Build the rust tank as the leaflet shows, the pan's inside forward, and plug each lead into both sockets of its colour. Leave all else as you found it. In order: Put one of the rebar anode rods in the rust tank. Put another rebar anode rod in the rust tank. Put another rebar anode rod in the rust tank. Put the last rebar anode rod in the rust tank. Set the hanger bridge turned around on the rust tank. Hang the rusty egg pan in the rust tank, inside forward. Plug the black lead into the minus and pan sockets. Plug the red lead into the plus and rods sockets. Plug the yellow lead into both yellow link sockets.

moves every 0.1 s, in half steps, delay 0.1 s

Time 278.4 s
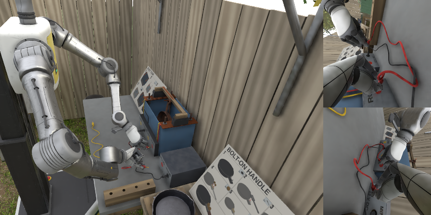C531 R495709447572570499502499600000t517540635i517562636m507549568r489546560e437612366 L496714489566571526463500593001t516462635i521439637m507451568r488454560e427627565

R529502512497462503500t506541479 Lt510476492
R532500512497462503500t506541479 Lt510476492
R538504514499466504500t506541479 Lt510476492
R543514518499470504500t506541479 Lt510477491
R543518518497478503500t506541479 Lt510477491
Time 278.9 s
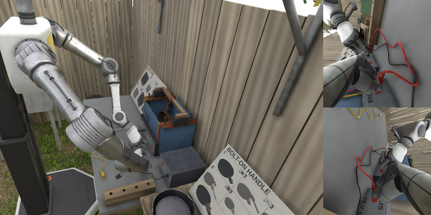C531 R504711451568570522470500595000t517540635i517562636m507549568r489546560e457600377 L496715489565571526463500593001t516462635i521439637m507451568r488454560e427627565

R535520517t506541479 Lt510476491
R524514512499498502500t506541479e529508543 Lt510477492
Rt505539480i508461477 Lt510477492
R500498503t504535483i507464481 Lt510477492
Rt503528489i505471487m500500499r500501499 Lt510477492
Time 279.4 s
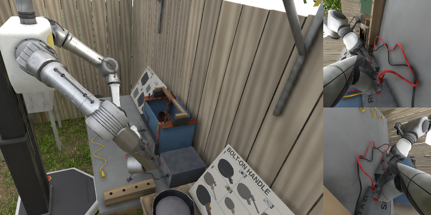C531 R511714454566571526463500593000t517539635i517562636m507549568r489546560e467599389 L496714489566571526463500593001t516462635i521439637m507451568r488454560e427627565

Rt502521492i503478491 Lt510476492
Rt502521493 Lt510476492
Rt502521492 Lt510476492
R497498500t502522492r500500501 Lt510476491
Rt502522492m500500501 Lt510476491
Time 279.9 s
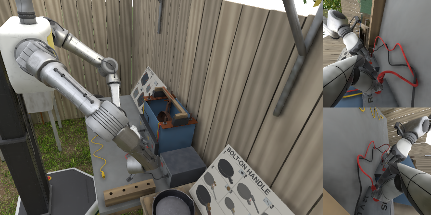C531 R511715454566571526463500593001t516538635i517562636m507549567r489547559e467599389 L496714489566571526463500593001t516462636i521439637m507451568r488454560e427627565

Rt502522492 Lt510476491
Rt502522492 Lt510477491
Rt503522492r500499500 Lt510477491
Rt503522492 Lt510477491
Rt503522492 Lt510477492
Rt503522492 Lt510477492
Rt503522492 L499498502500498497500t510477492
Rt503522492 L502498501501492496500t510476492
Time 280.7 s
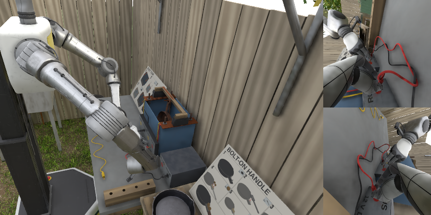C531 R511715454566571526463500593001t516539635i517562636m507549568r489546560e467600389 L496714489566571526463500593001t516462635i521439637m507451568r488454560e427627565

R500498503t503522492 L502498501502488494500t510476492
R505496504500498500500t503522492 L503498500502486494500t510476492
R508496506t503522492 L504498501502490494500t510476491
R508496506t503522492 L505498504t510476491
R507498504t503522492 L506498505t510476491
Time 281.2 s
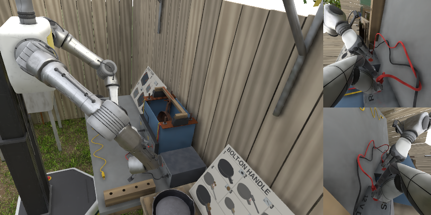C531 R512715455565571527462500593001t516539635i517562636m507549568r489546560e468599390 L498714489566567534454500589001t516462635i521439637m507451568r488454560e426629562

R507498504t503522492 L506496505t510477491
R505496504t503522492 L505496504t510477491
Rt503522492 Lt510477491
R499498502t503522492 Lt510477492
Rt503522492 Lt510477492
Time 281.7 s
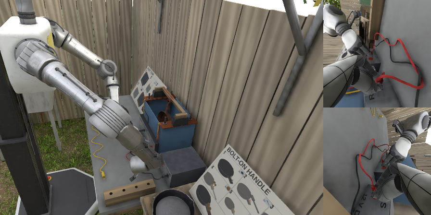C531 R514714455565571527462500593001t516539635i517562636m507549568r489546560e469599391 L499714490566567534455500589001t516462635i521439637m507451568r488454560e426629561

Rt503522492 L499498502t510477492
Rt503522492 Lt510476492
Rt503522492 Lt510476492
R500498503t503522492 L500498503t510476492
R505498504t503522492 L505500504t510476491
R509498505t503524491i504476490 L509500505t510476491
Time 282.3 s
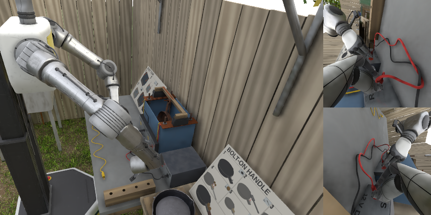C531 R514715455565571527462500593001t516539635i517562636m507549568r489546560e469599392 L499714490566567534455500589001t516462635i521439637m507451568r488454560e426629561

R510498506t504528489i505472487 L510498506t511472489i501528487
R512498508t504531486i505468484e511500518 L512498508t512469486i503532484
R513498509t505535484i505465482e515500523 L512500508t512465484i504535482
R512498508t506539481i507462479e512500520 L512498508t512461481i507537480
R513498509t506541478i508459475e509502518 L515498510t513457478i509539478
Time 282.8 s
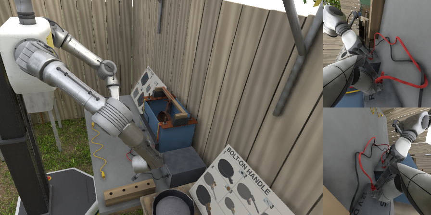C531 R516715456565571527462500593000t517539635i518562636m507549568r489546560e470599394 L501715490566567533455500589001t516462635i517439636m507451568r488454560e426630561

R516498509t506541478e508504515 L517498511t513455476i509540476e494510498
R518498510t506541479e508504515 L520498514t513455476i509540477e492514501
R519498511t506540479 L524498515t513455476e493510499
R524500512t506540479 L525500516t506456477i509541476
R518500510t506540479 L522502514t506457477
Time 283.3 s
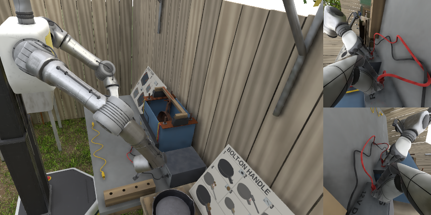C531 R518714456565571527462500593000t517540635i517562636m507549568r489546560e472599396 L503713491566567533455501589000t517458634i518445635m507451568r488454560e424631561

Rt505541478i508459476 L512512510t505464481i507532480
Rt505541478 Lt505463480i507533479
Rt505541478 Lt505462479
Rt505540478 Lt505462479
Rt505540478 Lt505462479i507534478
Rt505540479 Lt505462479
Rt505540479 Lt504467483i506529482m500501501r501500501
Rt505540479 Lt501486494i502511494m500499504r501502505
Rt505540479 L507508511499504502500t499506499i499490500m500501509r500501506
Rt505540479 L501504508498508506500t498512500i498484501m500501510r500503508
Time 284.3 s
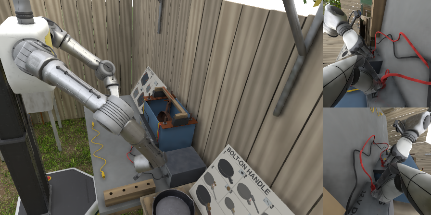C531 R518714457565571527462500593000t517540634i518561636m507549568r489546560e472599397 L504713491566567533455500589000t517456634i518446634m507451569r489454562e425631561

Rt505540479 L493502505498512506500t498514501r500501506
Rt505540479 L486496501498512506500t498513502i498488502m499501504r500501505
Rt505540479 L480494496497508503500i499493501
Rt505540479 L477498493499504502500t500500501i500499500
Rt505540479 L478504492t501497500i500501500
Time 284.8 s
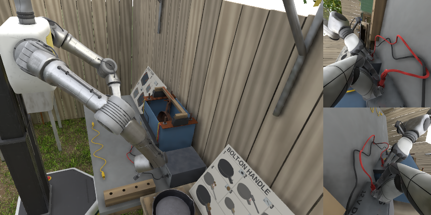C531 R518714457565571527462500593000t517540634i518561636m507549568r489546560e472599396 L501713491566570527462500592014t515471634i516429635m507453580r489457571e426629566

Rt505540479 L481506494
Rt505540479 L484508494
Rt505540479 L487508497
Rt505540479 L493506499
Rt505540479
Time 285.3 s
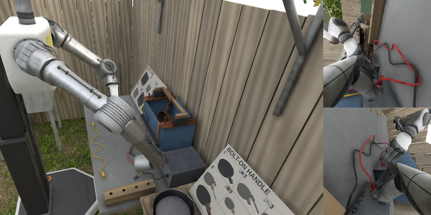C531 R518714457565571527462500593000t517540634i518561636m507549568r489546560e472599397 L497714489566571526463500593011t515469634i517430635m506453580r489457572e424630566

Rt505540479
Rt505540479 L499500502
Rt505540479
Rt505540479
Rt505540479
Rt505540479
Rt505540479
Rt505540479 L500500503
Rt505540479
Rt505540479 L502500501
Rt505540479 L502500501
Rt505540479
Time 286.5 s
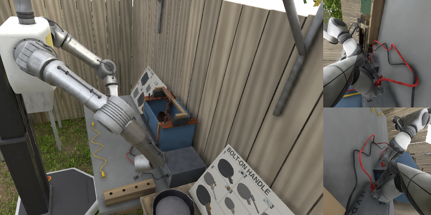C531 R518714457565571527462500593000t517540634i518561636m507549568r489546560e472599397 L496715489566571526463500593011t515469634i517430635m506453580r489457572e424631566

Rt505540479 Lt501498500i500502500
Rt505540479 Lt501495500i500505500
Rt505540479
Rt505540479 Lt501495500i500505500
Rt505540479 Lt501495500i501505500
Rt505540479 Li501505500
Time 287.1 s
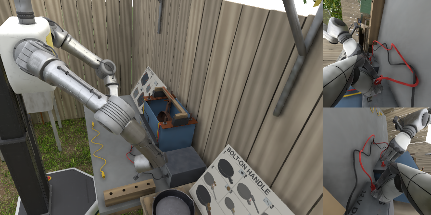C531 R518714457565571527462500593000t517540634i518561636m507549568r489546560e472599397 L496715489566571526463500593002t516463634i517436636m506453580r489457572e424631566

Rt505540479 Lt501496500i501505500
Rt505540479 Lt501493498i501508498r500500499
Rt505540479 Lt501491497i501509497m500500498r500500498
Rt505540479 L505500504t501492497i501509497m501500497r500500497
Rt505540479 L506500505t501492498m501500497r500500497e505494494
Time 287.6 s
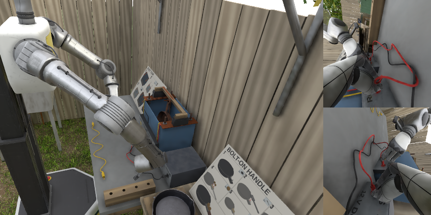C531 R518714457565571527462500593000t517540634i518561636m507549568r489546560e472599397 L496715489566571526463500593000t517459634i518440636m506453579r489457570e424631566

Rt505540479 L510498506t501492498m500500497r500499497
Rt505540479 L512498508t501492498
Rt505540479 L515500510t501493498
Rt505540479 L517500511t501493498
Rt505540479 L520500514t501493498r500500501
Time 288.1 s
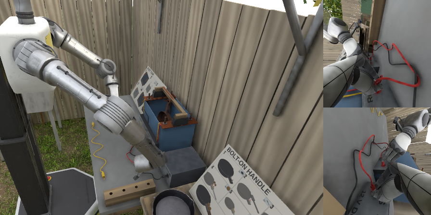C531 R518714457565571527462500593000t517540634i518561636m507549568r489546560e472599397 L497715489565571526463500593000t517459634i518440636m507453576r489456567e425630565

Rt505540479 L520500514t501493498m500500501
Rt505540479 L517500511t501493498
Rt505540479 Lt501492498
Rt505540479 Lt501492498
Rt505540479
Rt505540479
Rt505540479
Rt503530487i505470485 Lt501493498i501507498
Rt501509497i501491497 Lt500498499i500502499m500500501r500501501
R513500509t500499500i500501500 Lt499506500i499493500m500500502r500501503
L512498510t498511500i498488500m500500502r500501503
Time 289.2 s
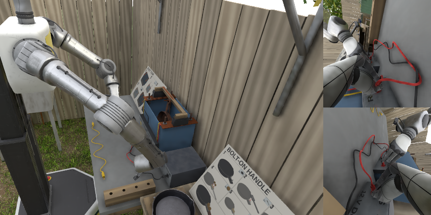C531 R518714457565571527462500593000t517540634i518562636m507549568r489546560e472599397 L498715489565571526463500593000t517460634i518440635m507453577r489456568e425630565

R512498508t500499500i500500499 L511496509t498512500i498487500m500500502
R511496509t500498500i500500499 Li499491500m500500502r500500501
R508494509t499495500i500502499 L496494499t500503500i500497500
R500482506t498490501i499504500m500500502r500499504 L487482497
R490470502501502498500t498486501i499508499m500498507r500497507 L477472496500498500500t500499500i500501500
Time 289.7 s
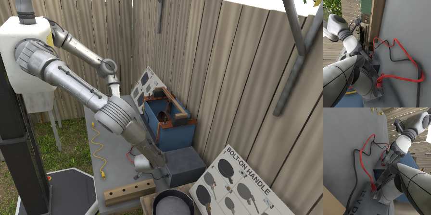C531 R518714457565571526463500593002t517539633i518566636m507549568r489546560e472598396 L500714490566571526463500593016t515472634i517427635m507453580r489457571e425629566

R465458494501510498500t498485501i499507500m500499505r501497507 L456460502500490500500
R441456489500518497500t498488501i499504500m500499507r500499506 L433458511500482500500e506484526
R431470489500528497500t500499500m500501504r500500504 L421470525500472500500e494500526
R434486494501532498500t501504500i500499500r500500503 L421488538501464498500e480522520
R437496497503534500500m500500502 L426498544501462498500e471534515
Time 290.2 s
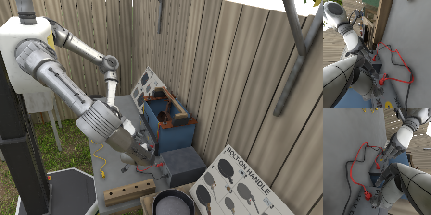C531 R507706455569571515478501598020t514525634i516574636m507548577r489544570e462596382 L485706494561571535449501586014t515471634i517428635m507453580r489457571e426626572

R442496498504534498500m500500502 L429502547503464500500e468538513
R442494498503536497500 L427502546502462501500e467540508
R443498496501538496500m500500502 L424500546502460501500e464544506
R441500495498538496500 L423500548501460498500e461544506
R439502495500538497500 L423500548503460500500e458544503
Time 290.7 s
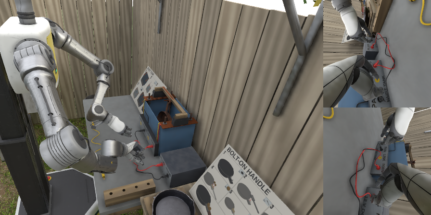C531 R493705453570571493510499599015t515529634i517573636m507548579r489543571e441611368 L466706507545572553423500564014t515471634i517428635m507453580r489457571e418635577

R439500495498538499500 L424500546503460500500e455544501
R437500497498540499500 L424498546503460500500e452544501
R437498497497540497500 L423498548503460500500e451544503
R440498496497538497500 L423500550503460500500e449542501
R440500496498538499500 L425500549503460500500e435548503
